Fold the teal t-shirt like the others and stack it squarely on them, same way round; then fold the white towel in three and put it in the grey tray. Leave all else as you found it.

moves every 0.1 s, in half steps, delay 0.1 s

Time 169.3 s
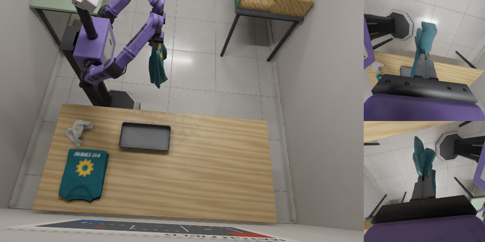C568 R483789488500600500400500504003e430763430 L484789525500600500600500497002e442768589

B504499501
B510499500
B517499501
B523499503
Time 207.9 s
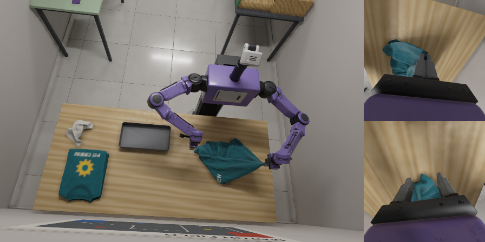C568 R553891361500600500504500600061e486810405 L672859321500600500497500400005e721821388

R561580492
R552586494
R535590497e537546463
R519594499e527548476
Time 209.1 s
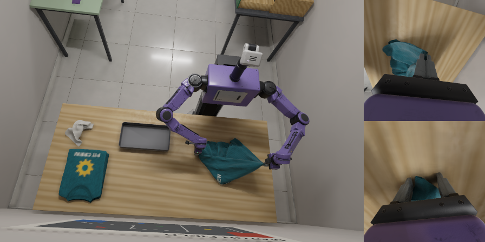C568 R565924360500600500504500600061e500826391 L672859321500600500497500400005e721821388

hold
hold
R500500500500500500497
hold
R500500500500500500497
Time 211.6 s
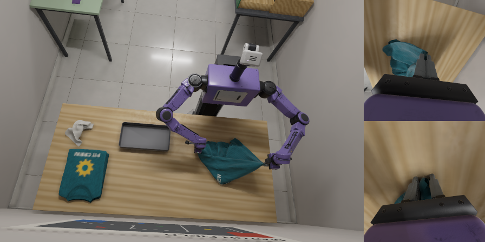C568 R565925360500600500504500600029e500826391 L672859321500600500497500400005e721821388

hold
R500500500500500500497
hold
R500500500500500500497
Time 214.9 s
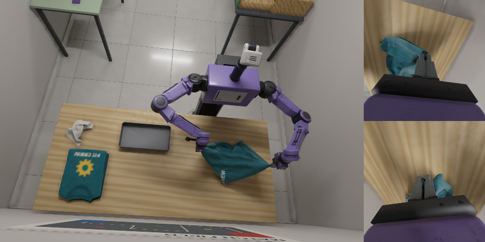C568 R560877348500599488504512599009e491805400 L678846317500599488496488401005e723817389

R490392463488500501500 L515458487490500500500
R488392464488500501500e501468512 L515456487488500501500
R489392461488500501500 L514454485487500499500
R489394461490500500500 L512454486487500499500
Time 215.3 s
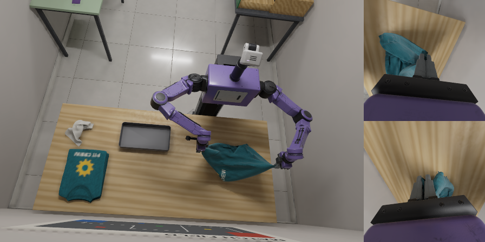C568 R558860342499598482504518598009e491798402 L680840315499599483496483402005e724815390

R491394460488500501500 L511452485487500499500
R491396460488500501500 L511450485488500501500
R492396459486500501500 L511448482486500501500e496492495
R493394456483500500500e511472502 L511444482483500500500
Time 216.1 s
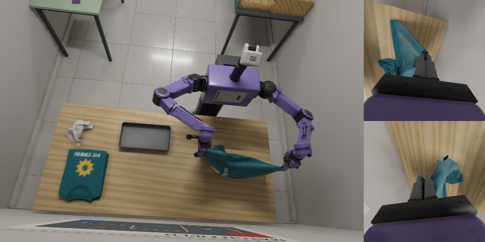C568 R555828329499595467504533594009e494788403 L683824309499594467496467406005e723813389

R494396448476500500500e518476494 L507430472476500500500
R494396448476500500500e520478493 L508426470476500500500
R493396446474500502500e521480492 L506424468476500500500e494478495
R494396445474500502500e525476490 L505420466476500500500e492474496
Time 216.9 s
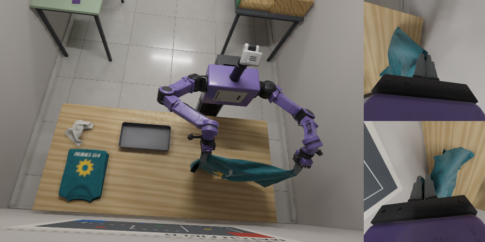C568 R553796313498583445503555583009e501780400 L685802299498583445497444417005e721806388

R495394446473500500500e533478488 L504412465474500502500e485464493
R494394448471500501500e533480488 L503410463473500500500
R497394448468500501500e533480488 L503406463468500501500
R497392448464500502500e532482489 L503404460466498500500
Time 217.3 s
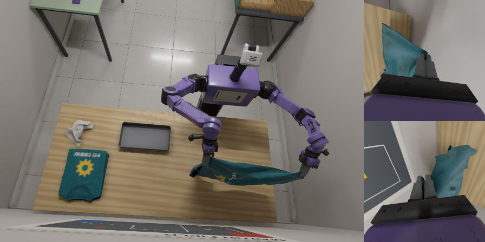C568 R553780304498575434503566575008e507777398 L686788294497575434497434425005e718801386

R497392448464500502500e532482489 L502400459464498502500e484472495
R495394449464500502500e532484489 L502400459464498502500e483466497
R496402454466500500500 L499404461466500500500
R496418461470500500500 L501418467470500500500
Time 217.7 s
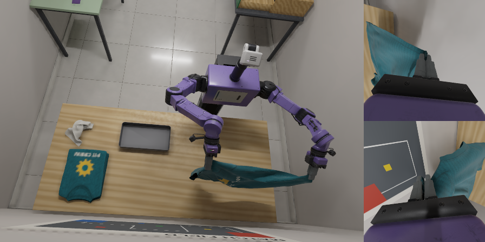C568 R552764296497563422502578563008e512774396 L686773287497563422498422437005e715797385

R498434470476500500500 L501434474477500499500
R500454480483500500500 L501454482483500500500
R499474488
hold
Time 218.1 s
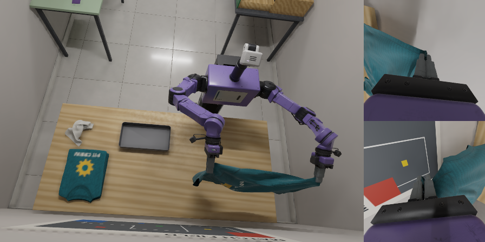C568 R552753291497552415502585552008e516772395 L686763283497552415498415448005e712793384

hold
hold
hold
hold
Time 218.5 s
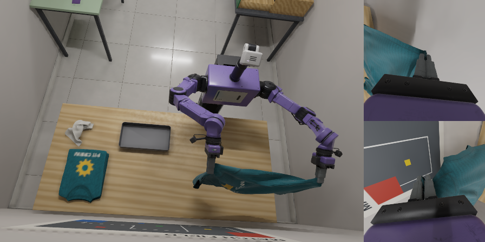C568 R552751290497550413502587550008e516772395 L687761282497550413498413450005e712793384

hold
hold
hold
hold
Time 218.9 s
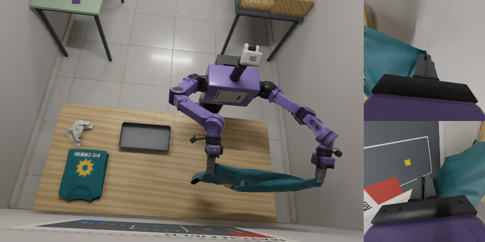C568 R552751290497550413502587550008e516772395 L687761282497550413498413450005e712793384

hold
hold
hold
hold
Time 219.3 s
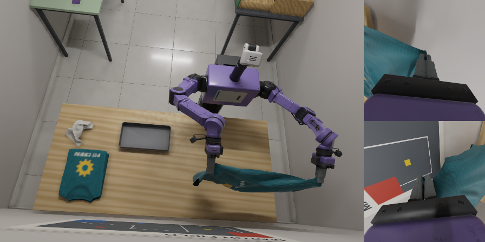C568 R552751290497550413502587550008e516772395 L687761282497550413498413450005e712793384

hold
hold
hold
hold
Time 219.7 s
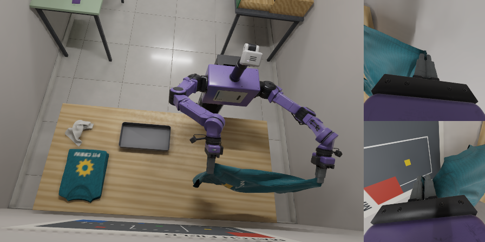C568 R552751290497550413502587550008e516772395 L687761282497550413498413450005e712793384

hold
hold
hold
hold
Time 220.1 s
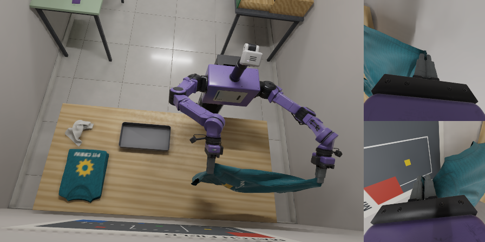C568 R552751290497550413502587550008e516772395 L687761282497550413498413450005e712793384

hold
hold
hold
hold
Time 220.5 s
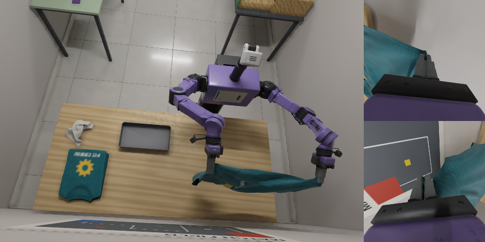C568 R552751290497550413502587550008e516772395 L687761282497550413498413450005e712793384

hold
hold
hold
hold
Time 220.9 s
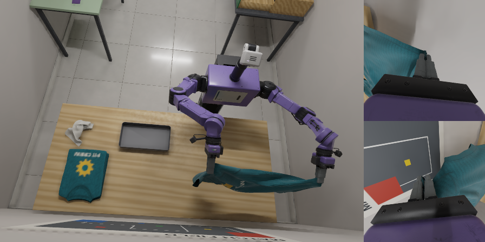C568 R552751290497550413502587550008e516772395 L687761282497550413498413450005e712793384

R500510503502500499500 L500510500503500500500
R500522503503500500500 L499524498
R498544504506500501500 L498546497507500500500
R496562505507500500500e472522498 L496566495507500500500e516530501
R495580506512500499500e466528500 L498584497510500500500e520538503
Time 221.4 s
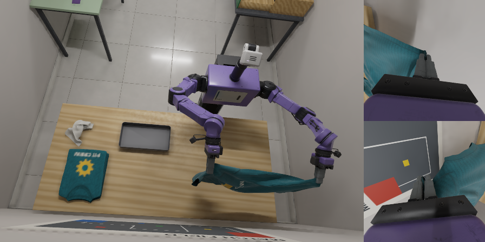C568 R552754290497551414502586551008e515772396 L686764282497551414498414449005e713794384

R494592509513500498500e461532501 L496596498512500499500e524542505
R493598515514500499500e461530504 L497602500514500499500e523540508
R494602519517500500500e462530506 L498602504516500498500e521536509
R497600527517500500500e464528509 L498600511517500500500e521532512
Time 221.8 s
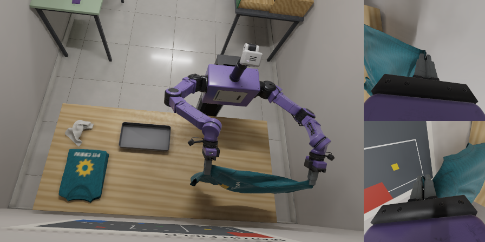C568 R551767291497556417502583556008e509777396 L686777281497556417498417444005e716800385

R498600534520500500500e467526509 L498598521520500500500e523530515
R501600542522500499500 L500596530520500500500e526528518
R501598549522500499500 L502594540522500499500e529528523
R501598556522500499500 L503592548522500499500
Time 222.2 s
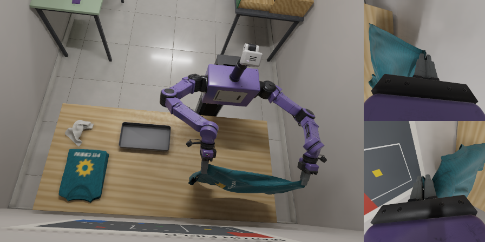C568 R550782296497563423502577563008e503781398 L686793283497564423498423437005e720805387

R502596560522500499500 L502590553522500499500
R502596563522500499500e470524520 L501590556522500499500
R503592565523500498500e471524518 L502588558523500501500
R503592565522500499500e473526517 L504586556522500499500
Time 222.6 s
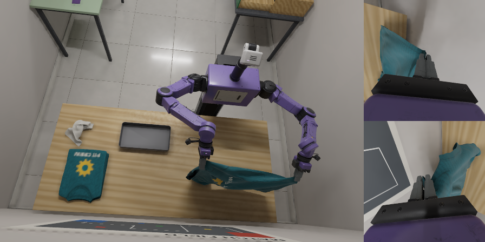C568 R551797304497571430503570571008e498784401 L686807291498572430497430429005e725809392

R503588562522500499500 L503584555522500499500
R502590563520500500500 L502584558520500500500
R501588566522500499500 L502582560520502500500
R502586568522500499500 L502580563520500500500
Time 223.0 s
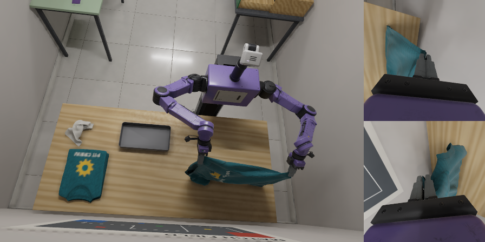C568 R551812314497579438503562578008e493788404 L686820299498579438497438421005e729812397

R502584570522500499500 L501578566520500500500
R503584572519500499500e477526519 L502578568520500500500
R503584572519500499500 L504578569520500500500
R501584573519500499500 L502576570519500499500
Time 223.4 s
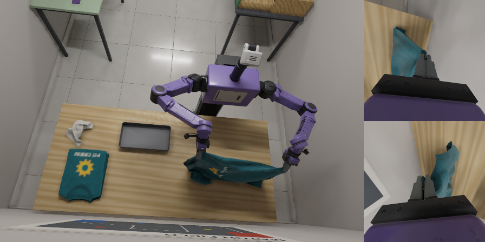C568 R552823323498584446503554584008e490791407 L687831308498584445497445416005e734813404

R501582573520500500500 L502576570519500499500
R503582575520500500500 L502576570522500499500
R501582573520500500500 L502576570520500500500
R503582572520500500500 L502576570520500500500
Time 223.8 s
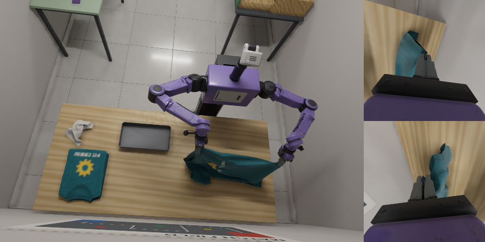C568 R552838335498589455504545589008e486795411 L687845320499589455497455411005e737815410

R503582572519500499500e483530515 L502578570520500500500
R503582572519500499500 L502578570519500499500
R501582573519500499500 L504578569519500499500
R500582572519500499500 L502578570519500499500
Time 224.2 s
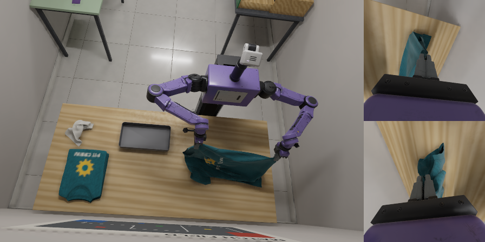C568 R553851347498593464504536593008e484799413 L688857331499593464497464407005e739815416

R500584572519500499500 L502576570519502499500
R502582570519500499500 L502578570517502500500
R503582572519500499500 L504578569517500500500
R503580572517500500500 L504576569517500500500
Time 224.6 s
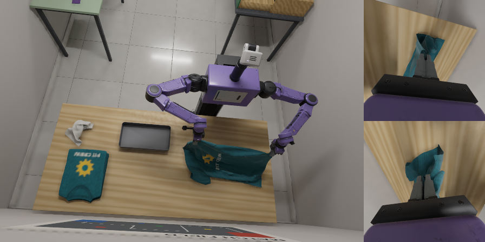C568 R553864357499596473504527596008e482803415 L688869342499596473496473404004e741816422

R503580572517500500500 L502576570520500500500
R503580572517500500500e494530505 L502574570520500500500
R503580575519498499500e495532506 L501576573520500500500
R503580575519498499500e496536505 L501574573519500499500
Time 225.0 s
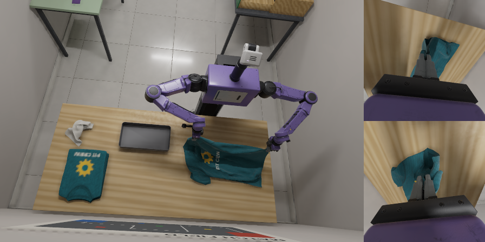C568 R553876368499598482504518598008e481807416 L688881352499598483496483402004e742816426

R503580575519500499500 L503574575517500500500
R503578575519500499500 L503570575517500500500
R503576575519500499500 L503570575519500499500
R503576575520500500500 L501570576520500500500
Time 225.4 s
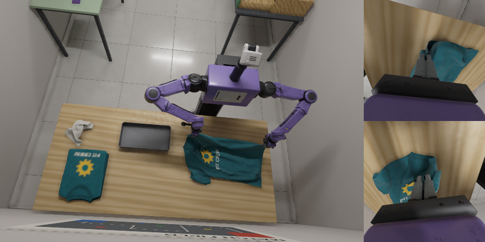C568 R554889380500600492504508600008e480812417 L689892363500600492496492400004e742817430

R502576578520500500500 L501568576520500500500
R502576578520500500500 L502568578520500500500
R502574580519500499500 L502566578519500499500
R502574580519500499500 L503566579519500499500
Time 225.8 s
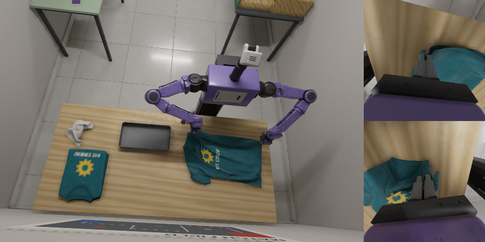C568 R554901391500600503504497600008e480816416 L689903375500600502496502400004e742818431

R502572578516500498500e506538495 L502564578517500500500
R501566573514500499500 L503560575516500498500
R502560568512500499500 L502554568514500499500
R503546555510500500500 L501544556
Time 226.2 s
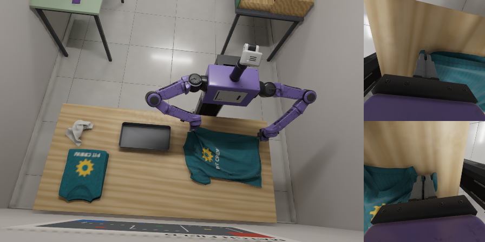C568 R555912404500599512504488599008e481821415 L690913387500599512496512401004e742818432

R501534542507500500500 L502532540507500500500
R500520524 L500520524
R499510513
R501504504502500499500
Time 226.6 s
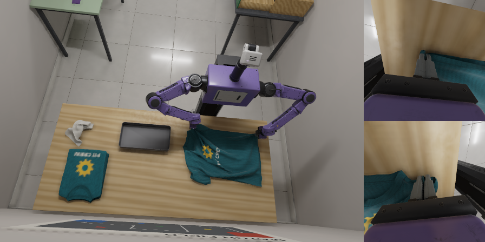C568 R555918411501599516504484599008e482824414 L690919394501599517496517401004e742819432

hold
hold
hold
hold
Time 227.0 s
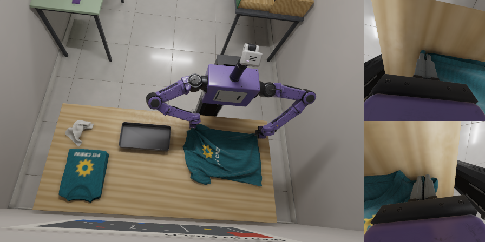C568 R555919411501599517504483598008e482824414 L690920395501599517496517402004e742819432

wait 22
R498500501501500502540 L500500500500500500540
R498500501501500502540 L500500500500500500540
R500500500500500500540 L500500500500500500540
R500500500500500500513 L500500500500500500512
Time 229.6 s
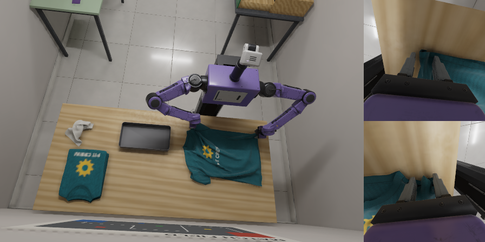C568 R555919412500598517504483598053e482824413 L690920395501599517496517402045e742819432

hold
hold
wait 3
R500484500 L500484500
R500474497 L500466500
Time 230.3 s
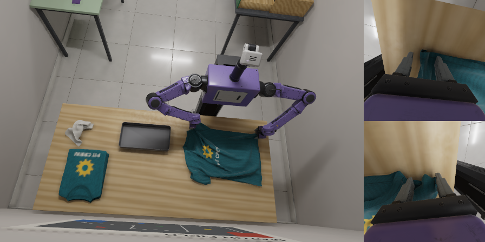C568 R555919412501598517504483598056e482824413 L690920395501599517496517402056e742819432

R500472497 L500442497497500500500
L502430496496500501500
L499442496
L500464497
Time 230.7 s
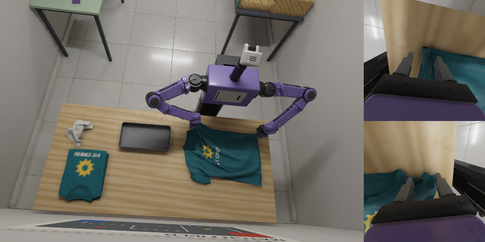C568 R555915411501599517504483598056e481822414 L690911395501599515496515401056e743817436

hold
hold
hold
hold
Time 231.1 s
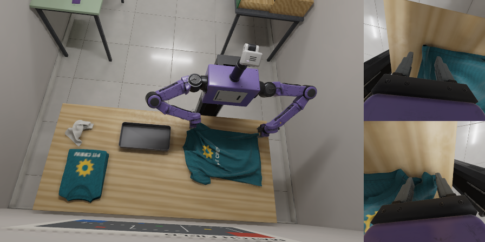C568 R555915411501598517504483598056e481822415 L690908394500599515496515401056e743815439

R499490491 L500494493
R496480481504500499500 L499486481
R494464462507500500500 L500476463499500498500
R493454446510500500500 L501470447497500500500
R491446427507502500500 L501466427494500499500
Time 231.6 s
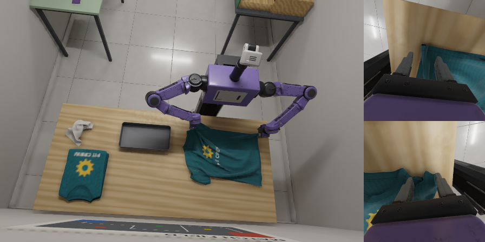C568 R555914410501598518504482598056e481821415 L690907393500599515496515401056e743816438

R489446414500502500500e501470494 L500464408490502500500
R490446401493506500500e501476494 L498464392487504499500
R488450395488506501500 L500466381486504501500
R488458392484508502500 L498470375484504502500
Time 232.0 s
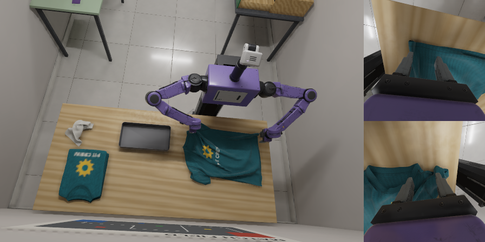C568 R553905397501598520505480598056e481816414 L690901380501599511496511401056e742817432

R489466389484508502500 L500476371483504500500
R490478391484508502500 L498486372486504501500
R489488394487508502500 L498494375490504500500
R491498395487508502500e518496467 L496504376493504500500e471522417
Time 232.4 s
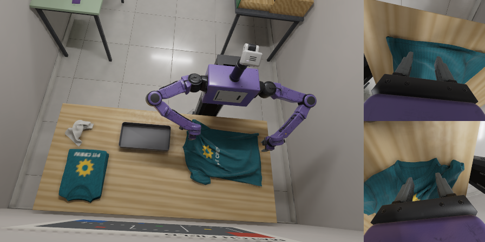C568 R551899380501599512509488599056e483813411 L690898360501600503493503400056e740820421

R491504395488508501500e521502465 L496512379e465526414
R491512395488506501500e523508463 L494520380497504500500
R492516397488506501500 L494528383
R493522406490506500500 L494532390
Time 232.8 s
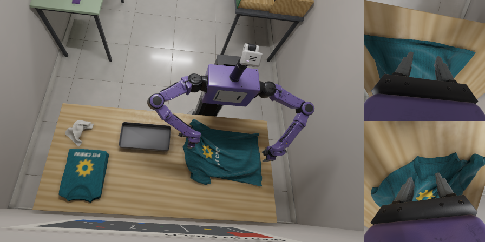C568 R550899364500600506514494599056e486812406 L689899341501600501491501400056e735823408

R493524416490506500500 L495536402498502501500
R494524435492504499500 L497532421497502500500
R496522451493504500500 L499526441
R499514471 L500518466
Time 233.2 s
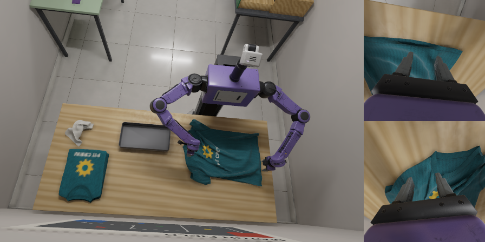C568 R549902351500600502516498599056e490814400 L688903327500600501490501400056e728827396

L500510483
R499502496
hold
hold
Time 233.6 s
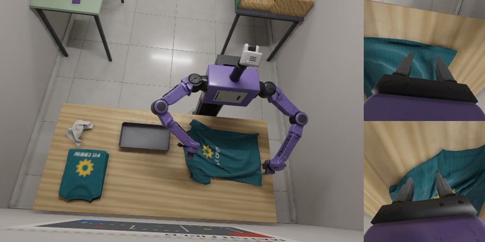C568 R548904346500600500518500598056e492814398 L688906321501600500490500401056e725828393

R500506500 L500506500
R501514502 L500514500
R501528502 L497524500
R500538503 L494534499
R500548503500498500500e505526494 L493544498e487522492
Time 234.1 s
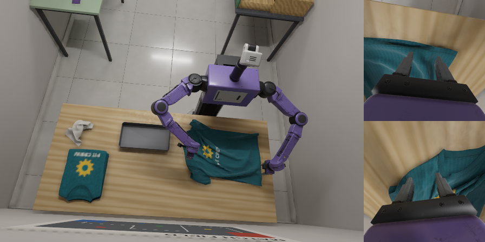C568 R548906346500600500518500598056e492815397 L688907321501600500490500401056e724828392

R501554504 L493552498500498500500e485528493
R502558506 L492556496
R504560505 L490556497
R504558505 L493554498
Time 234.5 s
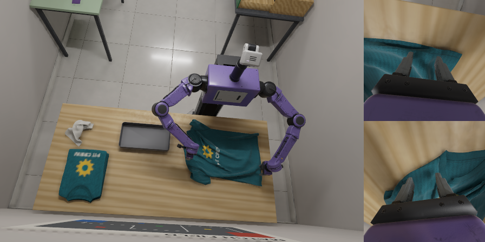C568 R548914347500600500517500599056e493819396 L687915320501600500490500400056e722832391

R502552503 L492548499
R501542504500498500500 L494538499
R500530503 L494528499
L498518501
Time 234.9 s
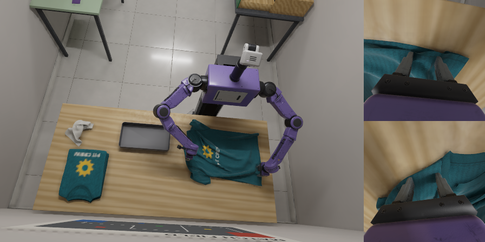C568 R549921347500600500517500599056e495822394 L686922320501600500491500400056e719835389

R500508500
R500506500
hold
hold
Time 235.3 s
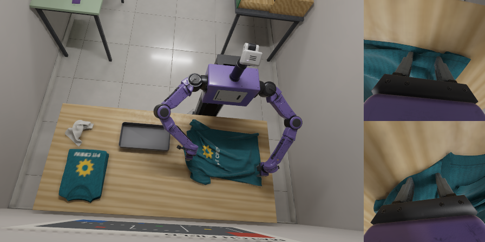C568 R549924348500600500516500599056e496823394 L686924320501600499491499400056e719836389

hold
R500506500500500500497 L500508500503498500497
hold
R499506498500500500497 L500508500503500500497
hold
